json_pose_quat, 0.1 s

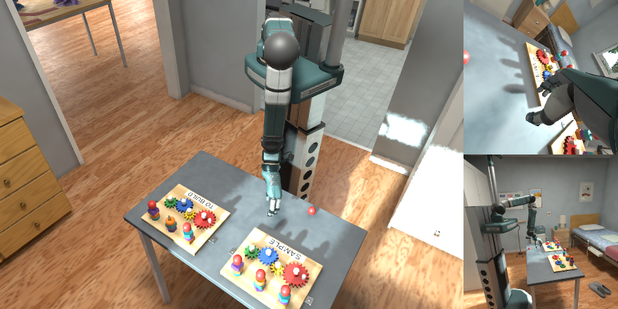R 316 314 80, 13 -7 -99, 49 87 0, 52, tips 15 13 125, 22 80 126, 4 80 126. Base. Camera 852 863 1020, -42 -61 -67, -82 57 -2
{"arm": {"position": [0.316, 0.314, 0.080], "rotation": [0.073, 0.251, 0.965, -0.017], "gripper": 0.052, "thumb": [0.015, 0.013, 0.125], "index": [0.022, 0.080, 0.126], "middle": [0.004, 0.080, 0.126]}, "base": [0.000, 0.000, 0.000]}

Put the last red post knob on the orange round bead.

{"arm": {"position": [0.265, 0.340, 0.071], "rotation": [0.083, 0.169, 0.982, -0.013], "index": [0.021, 0.081, 0.125], "middle": [0.004, 0.081, 0.125]}}
